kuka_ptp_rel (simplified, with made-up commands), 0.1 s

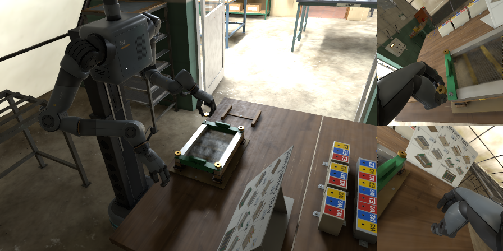R joints -26 34 -18 124 -6 -60 51, 405 -313 100, 1 -1 -100, 95 -32 1, 40, tips 17 19 123, 26 75 125, 6 75 125, -13 40 67. L joints -22 13 -36 124 -32 -76 54, 396 158 128, 1 0 -100, -93 -37 -1, 18, tips 17 -28 123, 25 -64 125, 6 -63 124, -14 -43 56. Torso joints 817. Base. Camera 917 -932 893, -41 71 -57, 88 46 -6

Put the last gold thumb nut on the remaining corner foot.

R: GRIP(39.8)
L: PTP_REL {A1 -0.14, A2 -0.06, A3 -0.36, A4 -0.54, A5 -0.42, A6 0.39, A7 0.53}
L: GRIP(3.5)
